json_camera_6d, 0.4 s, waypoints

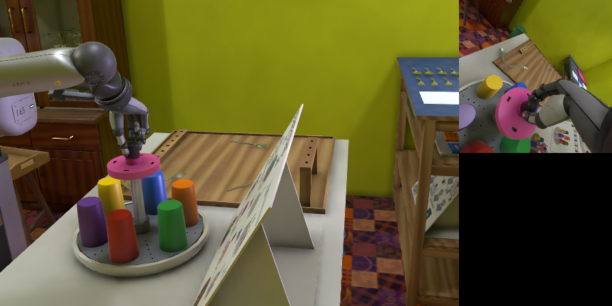R -187 -11 962, 4 94 35, 35 -34 87, 21, tips 13 23 104, 21 56 105, 5 57 105, -9 34 53. Base. Camera 1336, -4 -93 -37
{"arm": {"position": [-0.187, -0.011, 0.962], "rotation": [-0.936, -0.091, 0.341, 0.351, -0.340, 0.873], "gripper": 0.021, "thumb": [0.013, 0.023, 0.104], "index": [0.021, 0.056, 0.105], "middle": [0.005, 0.057, 0.105], "ring": [-0.009, 0.034, 0.053]}, "base": [0.000, 0.000, 0.000]}

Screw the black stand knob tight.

{"arm": {"position": [-0.187, -0.012, 0.961], "rotation": [-0.250, -0.342, 0.906, 0.967, -0.127, 0.218], "gripper": 0.007, "thumb": [0.013, 0.032, 0.102], "index": [0.020, 0.050, 0.104], "middle": [0.005, 0.052, 0.104], "ring": [-0.009, 0.034, 0.050]}, "base": [0.000, 0.000, 0.000]}
